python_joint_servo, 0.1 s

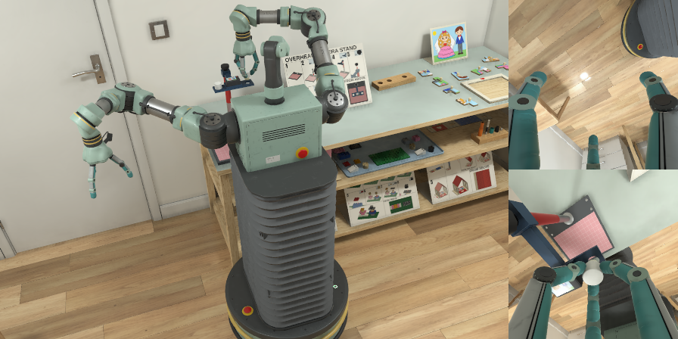R joints 123 12 -98 85 -95 113 3, 465 -10 346, 0 0 -100, -86 -52 0, 23, tips 0 -20 146, 17 9 146, -16 9 146. L joints 102 42 65 113 29 127 66, 49 608 252, 0 0 -100, 0 -100 0, 142, tips 0 82 147, 71 -41 147, -71 -41 147. Torso joints 254. Base. Camera -1361 399 1216, 79 -17 -59, -27 -96 -7
right.servo_j([2.154, 0.213, -1.712, 1.480, -1.658, 1.977, 0.045])
right.gripper.move(0.023)
right.move_thumb(0.000, -0.020, 0.146)
right.move_index(0.017, 0.009, 0.146)
right.move_middle(-0.016, 0.009, 0.146)
left.servo_j([1.785, 0.729, 1.130, 1.974, 0.512, 2.223, 1.155])
left.gripper.move(0.142)
left.move_thumb(0.000, 0.082, 0.147)
left.move_index(0.071, -0.041, 0.147)
left.move_middle(-0.071, -0.041, 0.147)
torso.move(0.254)
base.move(0.000, 0.000, 0.000)

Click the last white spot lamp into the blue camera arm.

right.servo_j([2.150, 0.215, -1.711, 1.488, -1.659, 1.972, 0.054])
right.gripper.move(0.008)
right.move_thumb(0.000, -0.004, 0.138)
right.move_index(-0.003, -0.003, 0.134)
right.move_middle(0.002, -0.002, 0.135)
